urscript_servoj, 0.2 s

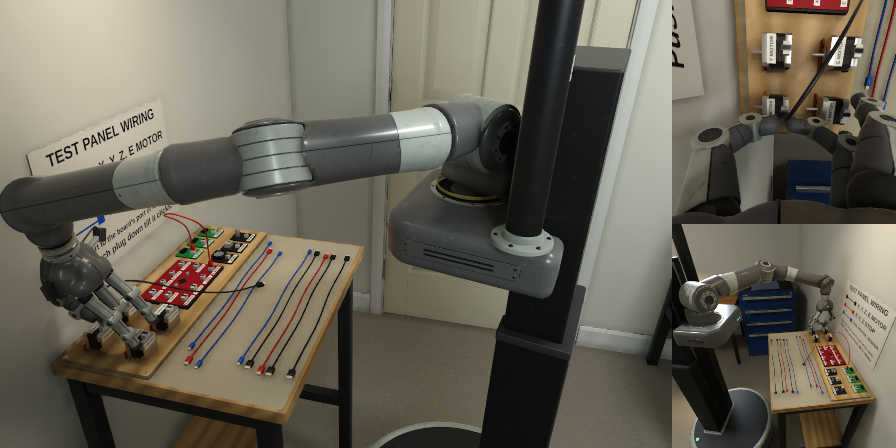R joints -64 83 -65 55 -98 -89 31, 638 400 80, 6 -22 -97, -98 -22 -1, 5, tips 0 -16 159, 30 95 176, 0 12 160, -30 95 176. Torso joints 849. Base. Camera -155 898 694, 43 -78 -45, -88 -48 -1
servoj([-1.1209, 1.4561, -1.1420, 0.9515, -1.7054, -1.5502, 0.5431])
rq_move(247)
set_thumb([0.000, -0.016, 0.159])
set_index([0.030, 0.095, 0.176])
set_middle([0.000, 0.012, 0.160])
set_ring([-0.030, 0.095, 0.176])
set_torso([0.849])
set_base([0.000, 0.000, 0.0000])

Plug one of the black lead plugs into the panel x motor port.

servoj([-1.1214, 1.4623, -1.1391, 0.9522, -1.7035, -1.5447, 0.5412])
rq_move(255)
set_thumb([0.000, 0.003, 0.146])
set_index([0.030, 0.094, 0.176])
set_middle([0.000, -0.017, 0.140])
set_ring([-0.030, 0.094, 0.177])
set_base([0.000, 0.000, -0.0007])
